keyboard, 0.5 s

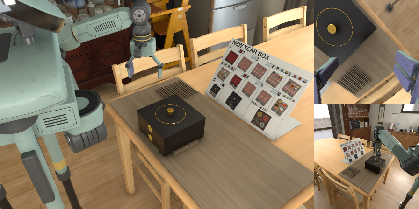R -64 556 937, 1 100 0, -98 1 22, 104. Base. Camera 1523, -2 60 80, 100 3 0

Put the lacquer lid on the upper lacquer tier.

> a4 w3 z16
